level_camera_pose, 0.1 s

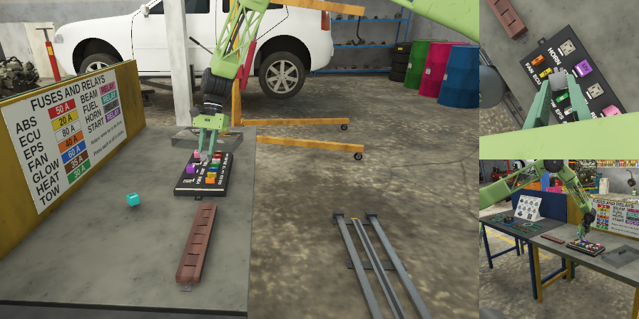R -121 411 927, -17 90 -40, -91 1 41, 28. Base. Camera 510, -1 42 91, 100 2 0
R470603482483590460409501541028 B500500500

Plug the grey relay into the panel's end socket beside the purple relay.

R468603482480595475422500562000
